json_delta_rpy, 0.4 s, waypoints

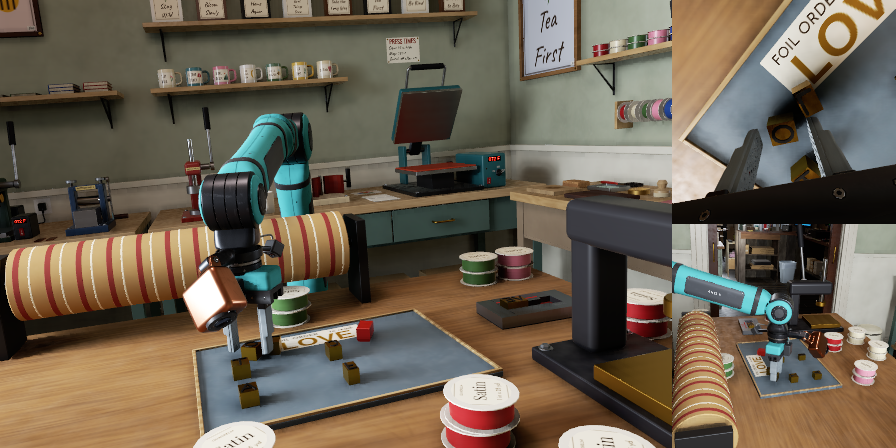R 749 -19 33, 0 0 -100, 26 96 0, 47. Base. Camera 1525 173 346, -98 -6 -17, -4 100 -8

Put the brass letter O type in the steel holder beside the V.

{"arm": {"position": {"x": -0.2, "y": 0.6, "z": -0.5}, "rotation": {"roll": 0.0, "pitch": -0.2, "yaw": 0.0}, "grip": 0.00}, "base": {"forward": -0.1, "left": 0.0, "turn_left": 0.0}}
